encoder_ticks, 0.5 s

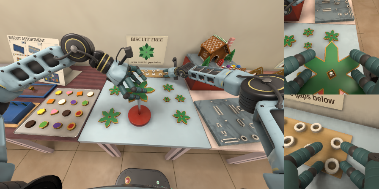R joints 96 24 -122 57 -87 17 -68, 767 -159 35, 75 27 -60, 34 -94 0, 27, tips 19 -22 131, 19 22 131, -19 22 131, -19 -22 131. L joints 93 55 -73 119 -59 59 -114, 398 19 216, 2 -77 -64, -100 -3 0, 50, tips 19 34 123, 19 -32 122, -19 -40 123, -19 40 123. Torso joints 582. Base. Head 3 47. Camera 134 5 462, 68 4 -73, 5 -100 0
3146,2325,663,2696,1055,2244,1278,27,19,-22,131,19,22,131,-19,22,131,-19,-22,131,3108,2670,1219,3407,1374,2725,749,50,19,34,123,19,-32,122,-19,-40,123,-19,40,123,582,0,0,2048,2082,2583

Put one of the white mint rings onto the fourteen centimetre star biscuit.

3151,2328,666,2700,1057,2251,1275,0,19,-9,127,19,4,125,-19,3,125,-19,-3,125,3005,2698,1162,3450,1287,2640,698,49,19,34,123,19,-32,122,-19,-31,121,-19,31,121,582,0,0,2048,2084,2583
